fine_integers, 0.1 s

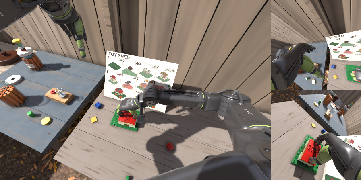R 403 -60 70, 1 1 -100, 50 87 1, 57, tips 15 9 125, 24 82 125, 6 81 125, -10 40 66, -21 39 59. L 527 56 431, 0 0 -100, -100 0 0, 96, tips 15 12 123, 21 -106 124, 4 -106 125, -13 -107 122, -28 -104 102. Base. Camera 95 -21 654, 62 -17 -77, -26 -96 0
40311,-5979,7032,8129,30326,224,5730,1504,949,12452,2374,8229,12535,646,8128,12463,-1003,4024,6650,-2128,3910,5947,52739,5600,43123,22217,-22211,-28,9600,1504,1196,12309,2112,-10565,12424,400,-10618,12530,-1257,-10691,12154,-2817,-10436,10223,0,0,0

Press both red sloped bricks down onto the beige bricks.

39854,-6281,5242,8200,30584,-737,5491,1504,1349,12452,2371,8170,12534,729,8338,12669,-1007,3984,6640,-2143,3956,5901,52834,5605,43107,22206,-22203,-16,9600,1503,1196,12309,2112,-10565,12424,399,-10618,12530,-1257,-10691,12154,-2817,-10436,10223,-7,11,-1
